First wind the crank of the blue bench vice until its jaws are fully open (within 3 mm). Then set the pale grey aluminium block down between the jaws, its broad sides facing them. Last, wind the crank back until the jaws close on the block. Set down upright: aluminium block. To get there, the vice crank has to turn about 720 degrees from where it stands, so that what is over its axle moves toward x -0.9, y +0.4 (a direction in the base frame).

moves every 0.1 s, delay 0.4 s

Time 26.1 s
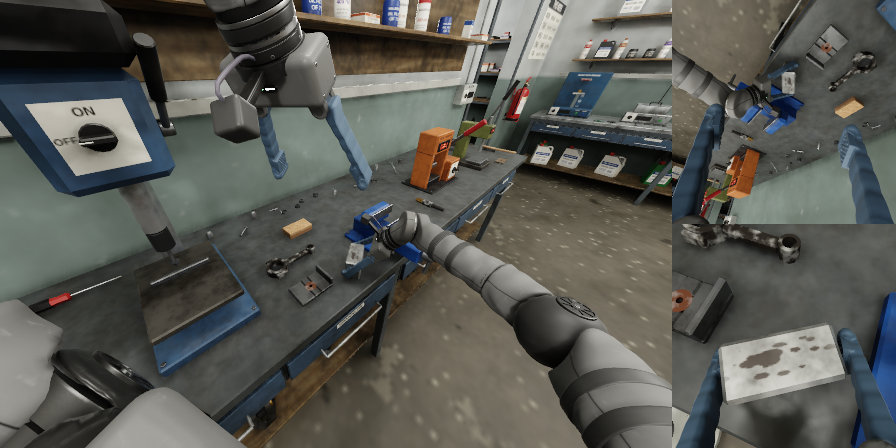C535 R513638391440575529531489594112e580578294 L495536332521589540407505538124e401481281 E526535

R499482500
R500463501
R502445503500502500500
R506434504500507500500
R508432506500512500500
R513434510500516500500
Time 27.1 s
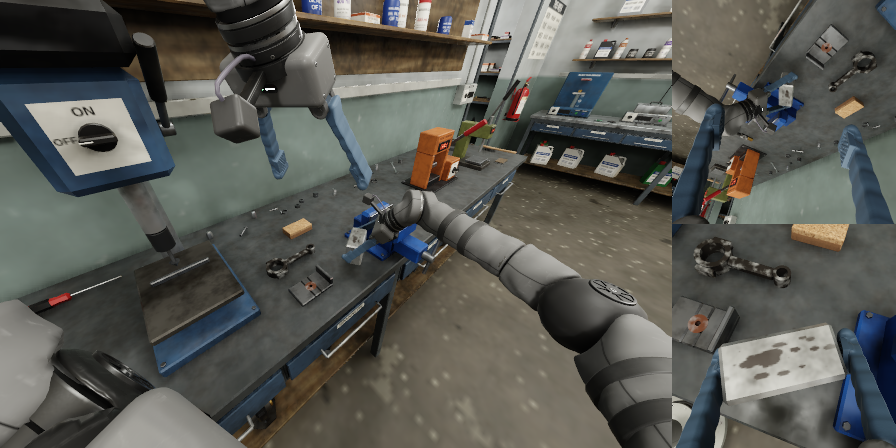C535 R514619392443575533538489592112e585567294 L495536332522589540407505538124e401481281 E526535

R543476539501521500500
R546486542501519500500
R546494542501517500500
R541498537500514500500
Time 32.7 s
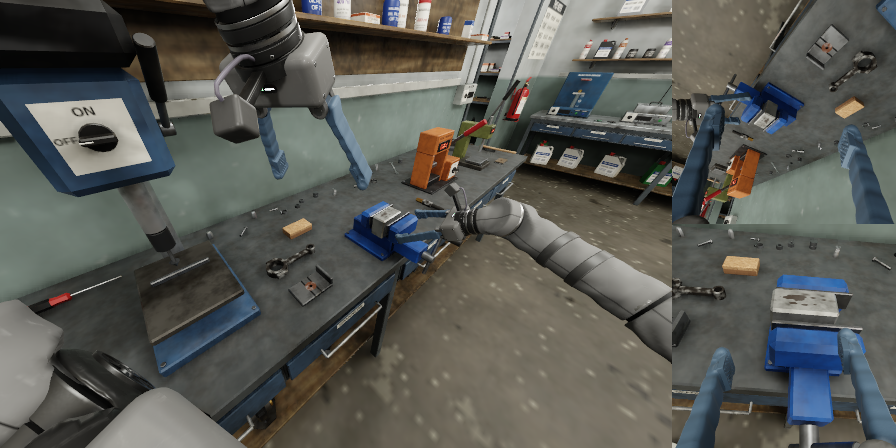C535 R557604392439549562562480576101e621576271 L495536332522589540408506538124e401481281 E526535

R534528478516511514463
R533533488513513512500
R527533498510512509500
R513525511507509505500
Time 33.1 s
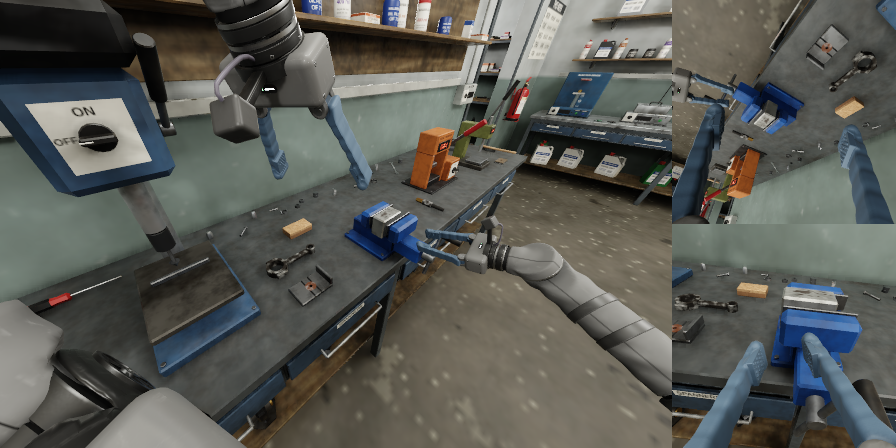C535 R567608378432521570565475571032e627601248 L495536332522589540408505538124e401481281 E526535

R499514522
R488503529
R484499530
R488498522
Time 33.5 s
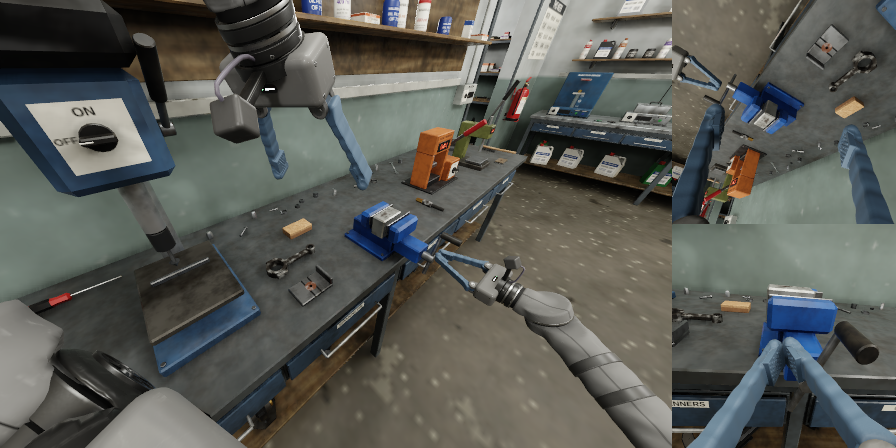C535 R576616374439504579576474560000e621615239 L495536332522589540408505538124e401481281 E526535

hold
R498500505
hold
hold
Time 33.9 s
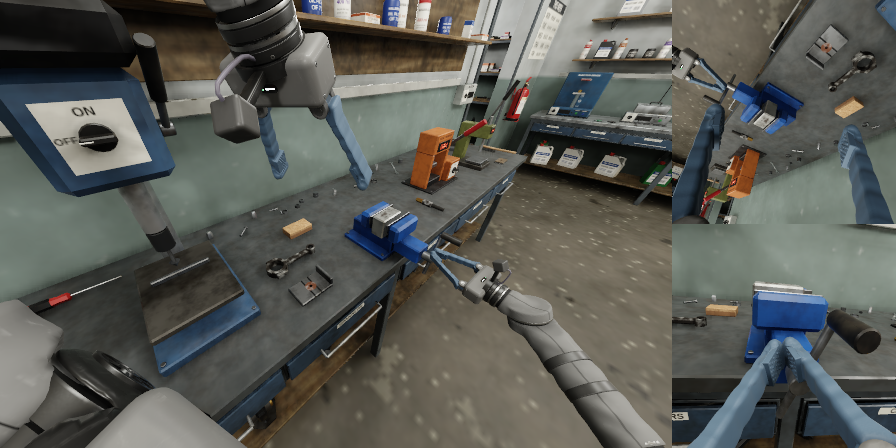C535 R575619382442500582579474556000e614619245 L495536332521589540407505538124e401481281 E526535

R500500500
R505498504
R512496513
R523500524
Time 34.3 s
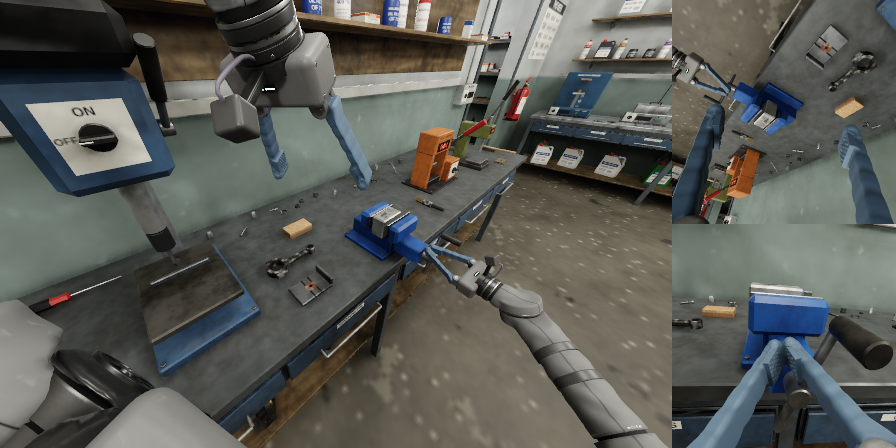C535 R573619385442500582579474556000e613618248 L495536332521589540407505538124e401481281 E526535

R532511534
R535528535
R528548528
R512559511
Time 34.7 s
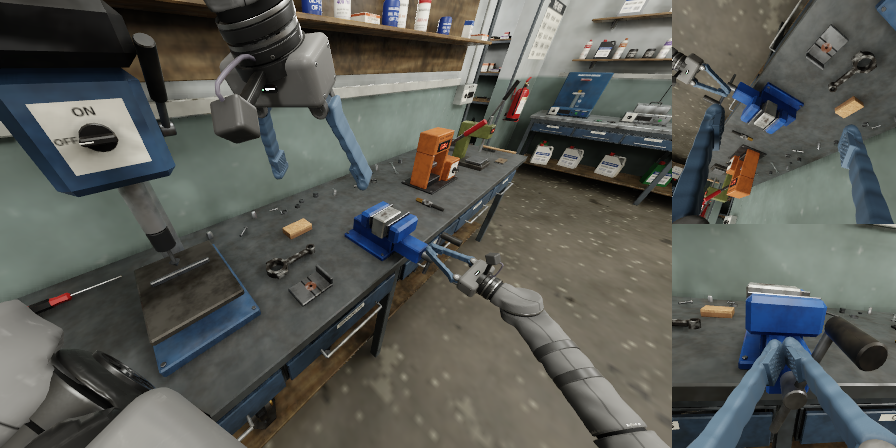C535 R574618386442500582579473555000e612617249 L495536332521589540407505538124e401481281 E526535

R494564494
R474557478
R458538465
R453511460
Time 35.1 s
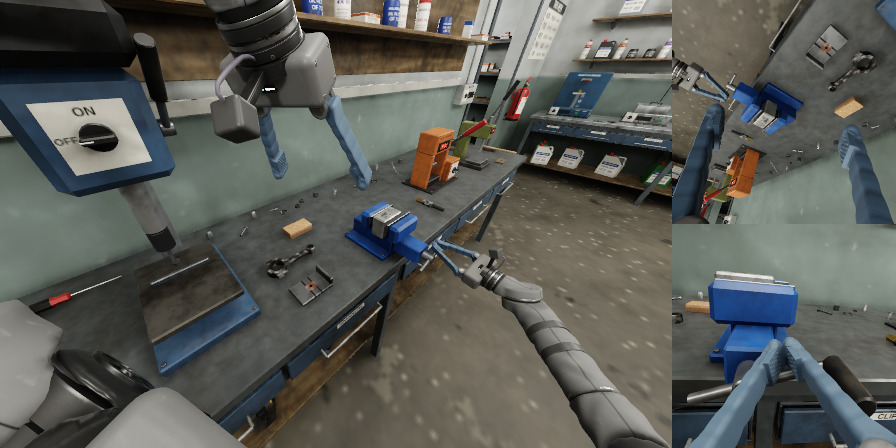C535 R584627397441499581578474556000e603612265 L495536332521589540407505538124e401481281 E526535

R451485460
R460459469
R474441481
R489434495
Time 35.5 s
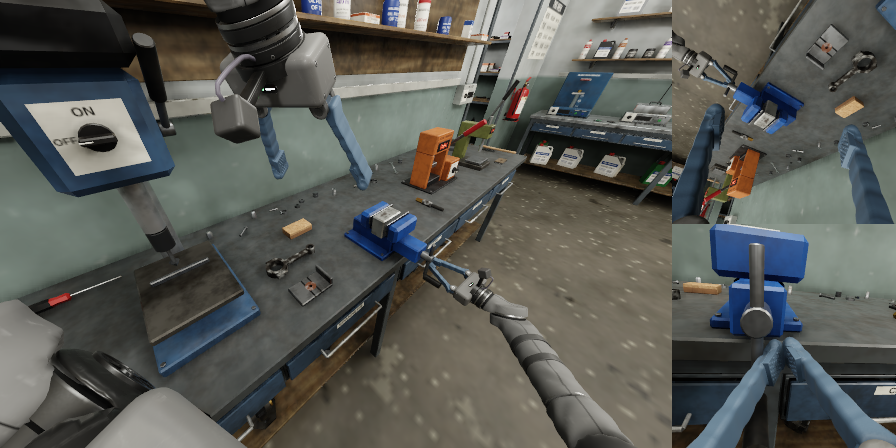C535 R580642392443500582579474555000e600619260 L495536332521589540407505538124e401481281 E526535

R511434512
R531452531 L500500500
R543481542
R546505543501500500500
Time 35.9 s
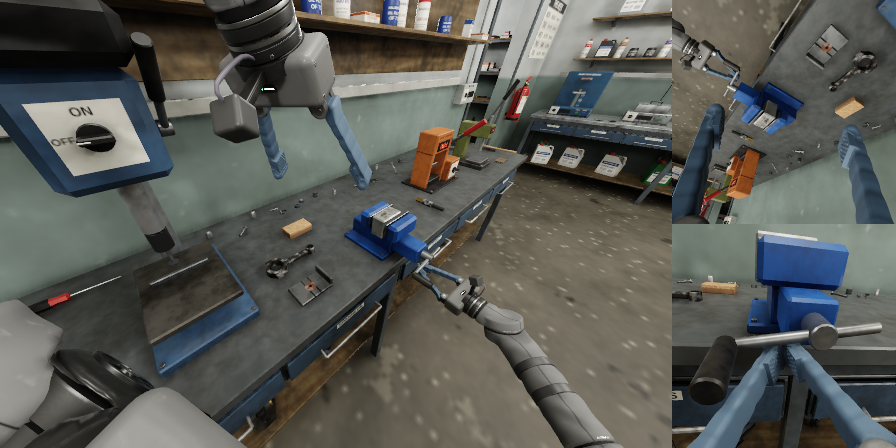C535 R567633382443503582579475556000e609623245 L495536332521589540407505538124e401481281 E526535

R539533537
R523552522
R506562505
R487563488
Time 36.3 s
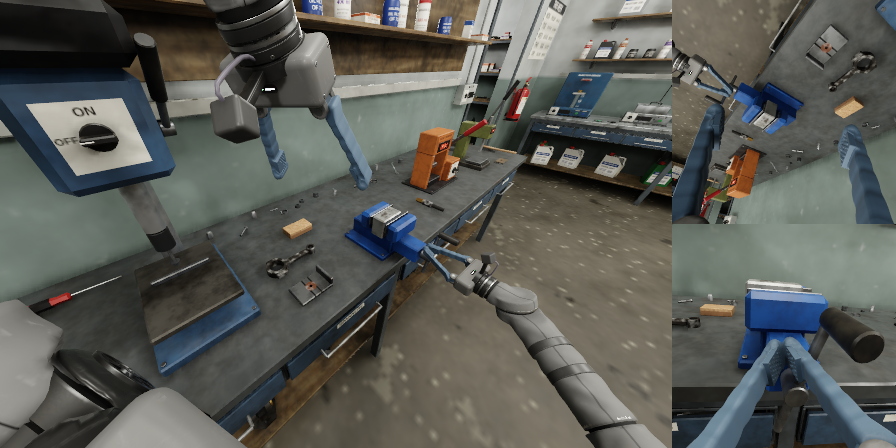C535 R577619391442500581579474556000e609614257 L495536332521589540407505538124e401481281 E526535

R468553473
R456529463
R450504458
R453476462
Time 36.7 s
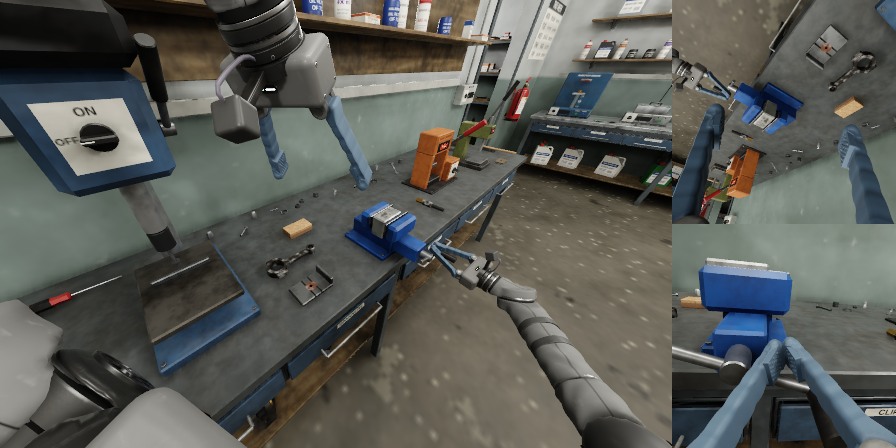C535 R584631398442499581579474556000e602611267 L495536332521589540407505538124e401481281 E526535

R463452472
R481440487
R496431501
R518439519
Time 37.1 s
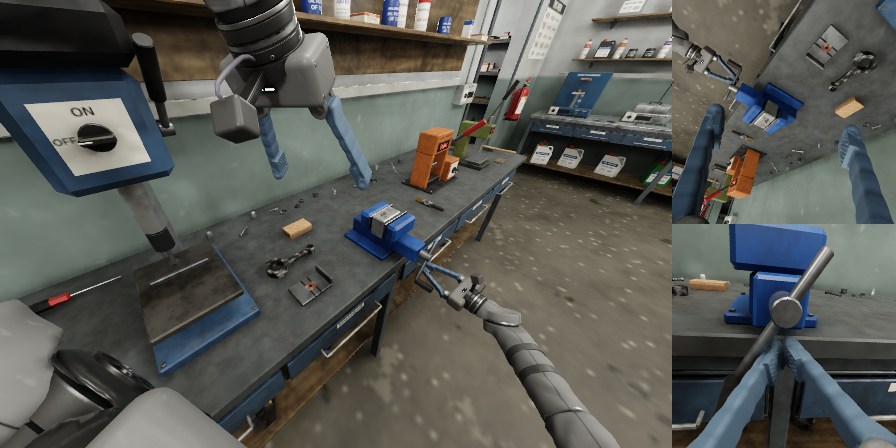C535 R572642387443501582579474555000e601625250 L495536332521589540407505538124e401481281 E526535

R537463536
R545491542
R546513542
R534540532
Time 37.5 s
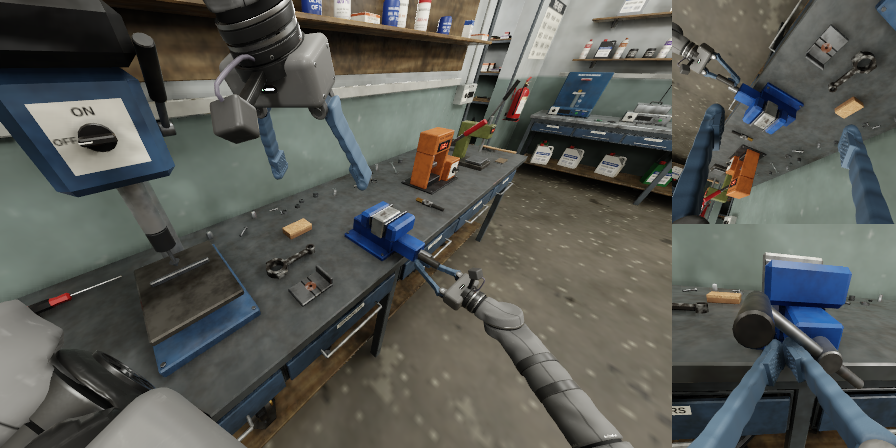C535 R567625384442501582579475556000e610620249 L495536332522589540407505538124e401481281 E526535

R518557517
R500562500
R482562483
R465546470
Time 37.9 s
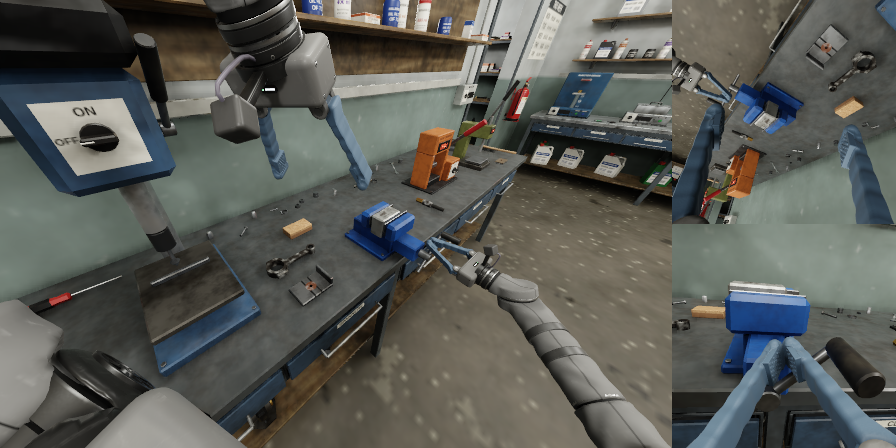C535 R579620395442500581578474556000e608613260 L495536332521589540407505538124e401481281 E526535

R453523461
R450498459
R454470463
R467449475
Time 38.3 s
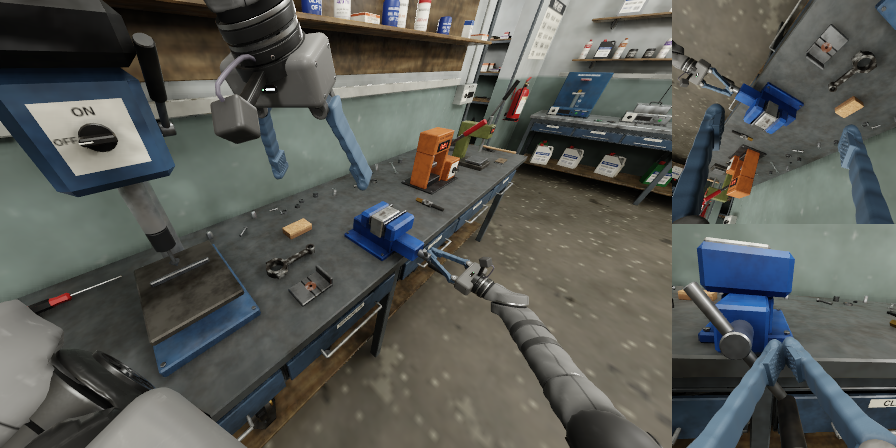C535 R580639397442499582579474556000e598616265 L495536332521589540407505538124e401481281 E526535

R485438490
R497431502
R515443517
R525467525
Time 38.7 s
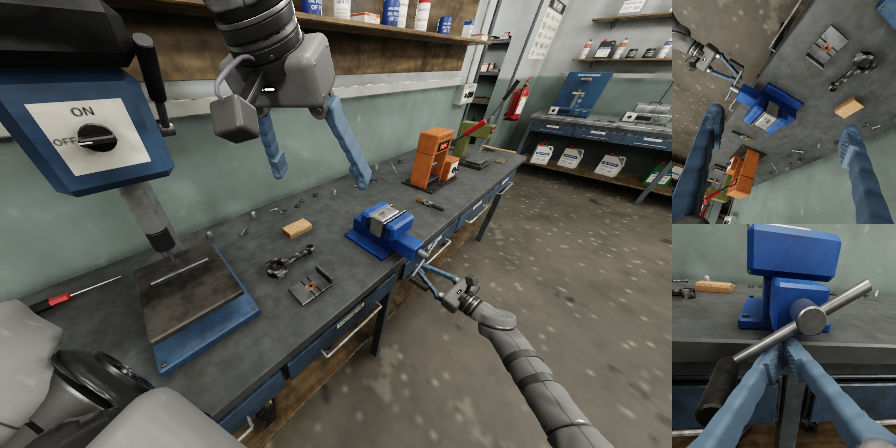C535 R569640387443501582579474555000e601625251 L495536332521589540407505538124e401481281 E526535

R526484524
R523491520
R519495516
hold
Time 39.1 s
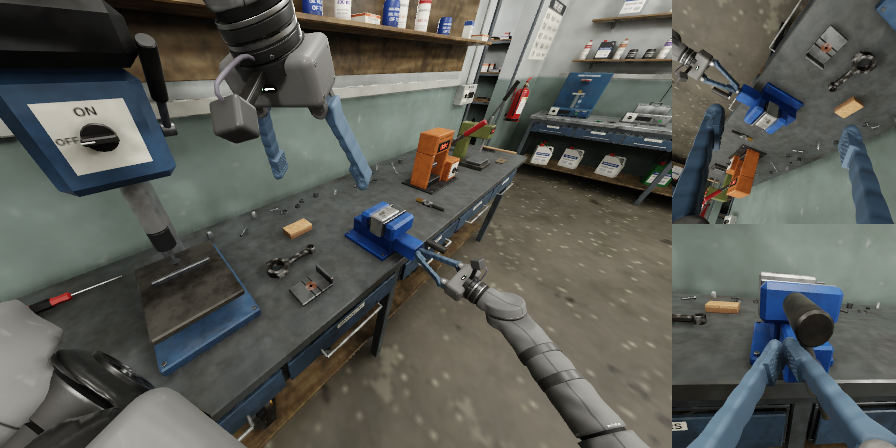C535 R568621387442501581579475556000e610618252 L495536332521589540407505538124e401481281 E526535

hold
hold
hold
R504497501
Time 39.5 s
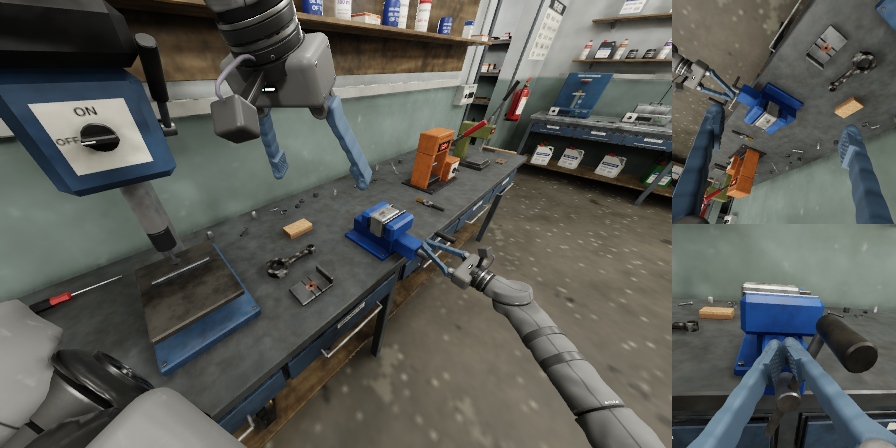C535 R572619392441500581578475557000e609616256 L495536332522589540407505538124e401481281 E526535

R498497494
R497499488
R499502484
R504504481
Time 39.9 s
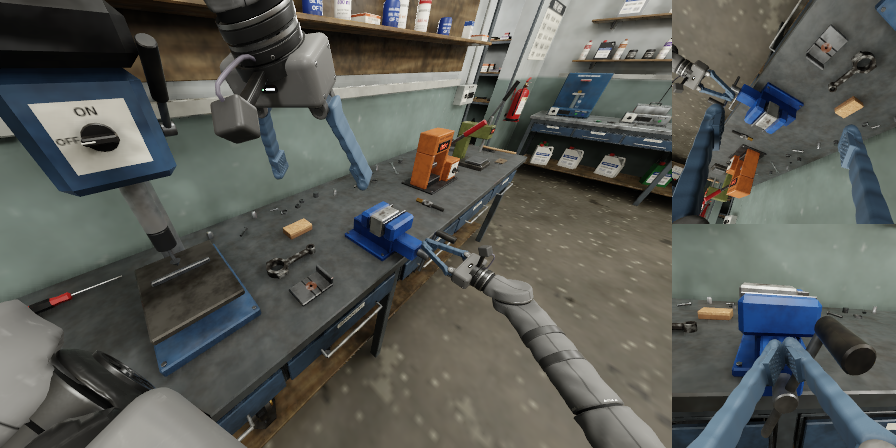C535 R572619392441500581578475557000e609616256 L495536332522589540408505538124e401481281 E526535

R509503479e514502479
R520501474 L500500500
R528501467
R536501459
